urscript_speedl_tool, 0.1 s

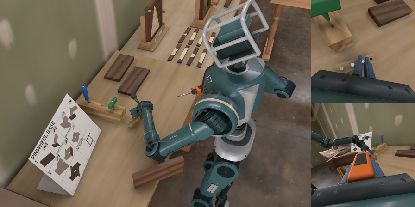R 240 1263 1362, -93 1 -36, -36 0 93, 42. L -128 1373 1293, -27 79 56, 89 -1 45, 7. Base. Camera 2240, -1 71 71, 100 2 0

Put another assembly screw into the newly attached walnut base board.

speedl(in_tool([0.000, 0.000, 0.000, 0.00, 0.00, 0.00]), a=5) # right
rq_move(182) # right
speedl(in_tool([0.070, -0.003, -0.099, 0.00, 0.00, 0.00]), a=5) # left
rq_move(255) # left
set_base([0.000, 0.000, 0.00])
